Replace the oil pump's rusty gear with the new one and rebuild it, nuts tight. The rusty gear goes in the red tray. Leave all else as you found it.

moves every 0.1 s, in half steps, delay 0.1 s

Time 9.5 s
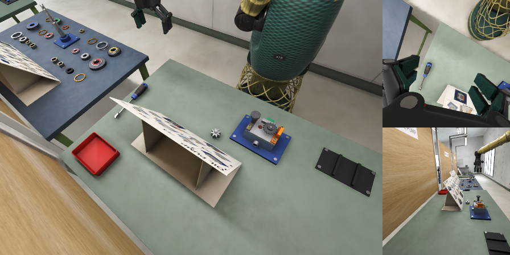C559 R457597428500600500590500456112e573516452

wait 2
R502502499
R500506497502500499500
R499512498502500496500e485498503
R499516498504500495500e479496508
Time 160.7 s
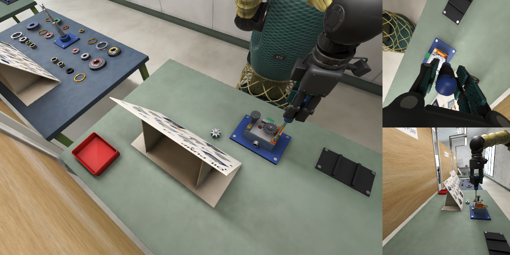C559 R562598323501600500452500412042e545525441

R498500501498564501500
hold
hold
R500500500
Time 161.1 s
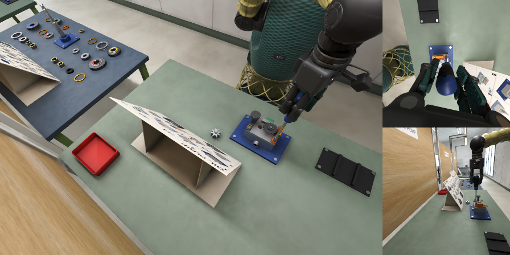C559 R562598323500600499416500446042e555522442

R503498500500500500460
R503500500500500500460
R500500500500500500460
R500500500500500500469
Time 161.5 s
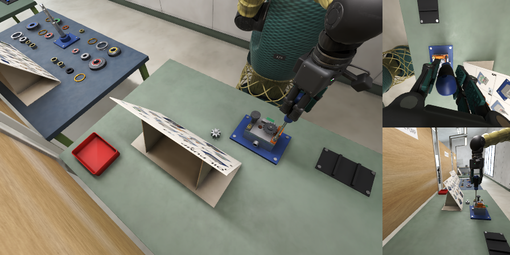C559 R562598323500600499416500445031e555522442

hold
hold
R500500500500474500500
R500500500500432500500e446512497
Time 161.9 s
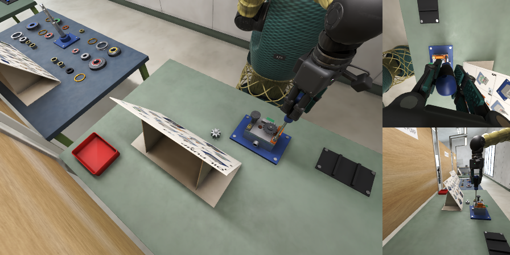C559 R562598322500600499417500444031e555522442

R498500501502402499500
R497500500500392497500e418524492
R500500500500392497500
R502500499499392498500e426530489
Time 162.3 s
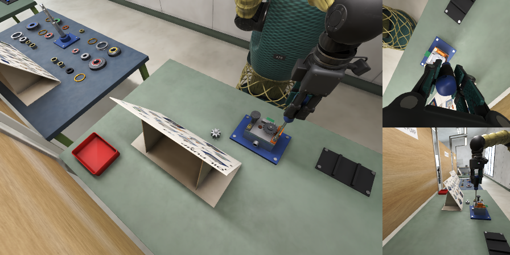C559 R562598323500600500475500403031e542525440

R503500500499390498500
R500498500502392499500e433534486
R500498500502392499500
R500498500502392499500e442538485
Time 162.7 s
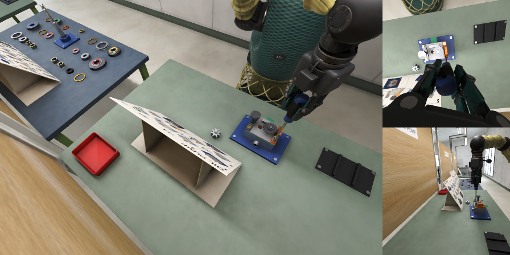C559 R562598322499600500554500416031e528532438

R501500502500392497500
R501500502500392497500e448542483
R501500502500392500500
R500500500500392500500e457542481
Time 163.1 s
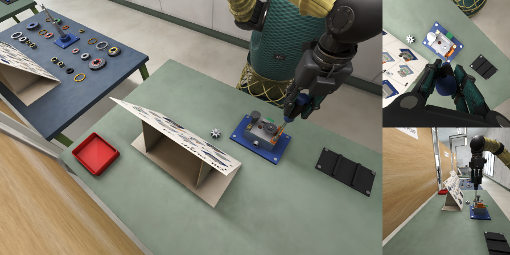C559 R562598323500600499598500482031e517540434

R500500500502392499500
R499500498502392499500e463542480
R500500500500392500500
R501500502500392500500e470540482
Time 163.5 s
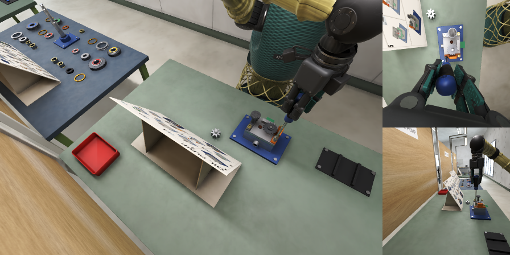C559 R562598322500600500580500559031e509548430

R500500500500392500500
R500500500500390500500e476540480
R500500500500392500500
R500500500498392501500e478538484
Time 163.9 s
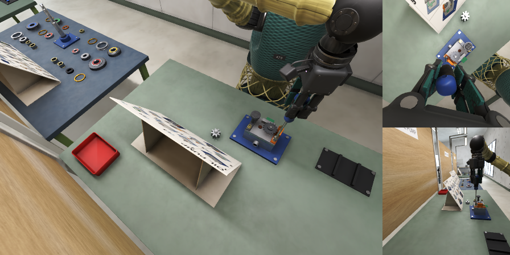C559 R562598323500600500511500599031e503557426

R500500500500392500500
R502500499499392498500e483536483
R503500500499390498500e483538483
R503500500500390500500
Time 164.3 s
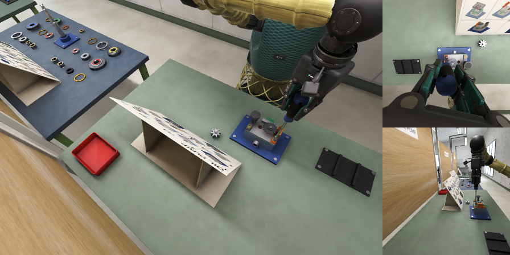C559 R562598323500600500435500576031e499564422

R502500499500392500500e488534484
R500500500500396500500
R500500500500398500500e490532485
R501500502500396500500
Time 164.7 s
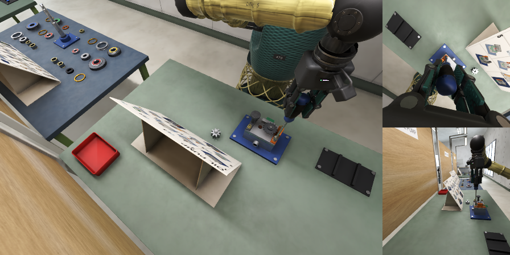C559 R562598322500600500400500506031e497571419

R500500500500412500500e495526486
R500500500500452500500
hold
hold
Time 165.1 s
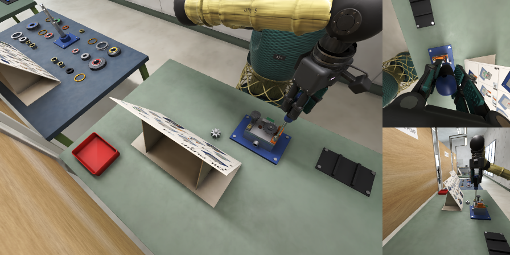C559 R562598322501600499410500457031e495576417

R501500502501500502523
hold
hold
hold
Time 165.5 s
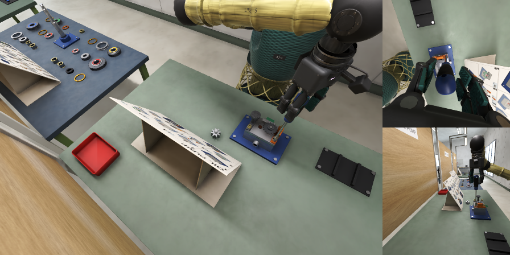C559 R562598323500600500410500457054e496576417

R502498499500504500500
R502500499500536500500
R501500502500576500500e503482510
R501498502500598500500
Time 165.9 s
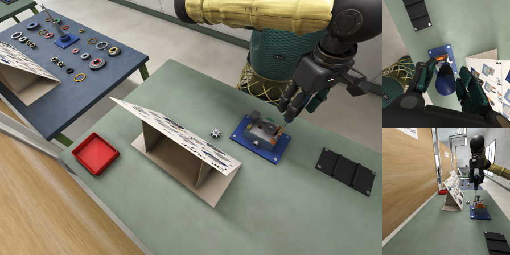C559 R562598322500600500403500475054e496575417

R500498500499604498500e505472514
R500498500500604500500
R500500500500604500500e509470516
R503500500500604500500
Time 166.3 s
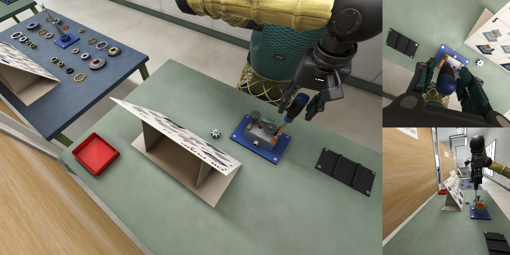C559 R562598323500600500414500550054e497569420

R503500500500604500500e510470515
R500498500500604500500
R500500500500604500500e513468518
R501500502500604500500
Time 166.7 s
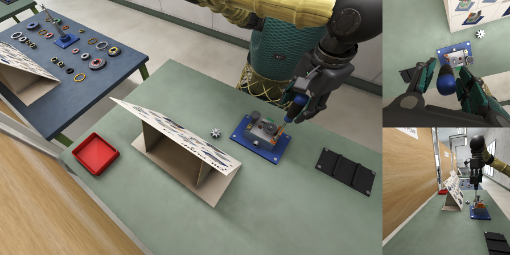C559 R562598322500600500475500597054e500562423

R500498500500604500500e517468517
R500498500500604500500
R500500500500604500500e520466518
R500498500500604500500
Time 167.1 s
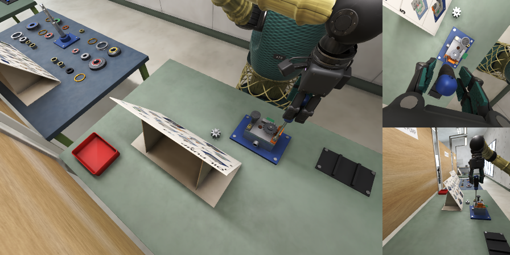C559 R562598323500600500551500586054e504555427

R503498500500604500500e526464519
R503500500498604501500
R500500500500604500500e530464518
R500498500500604500500
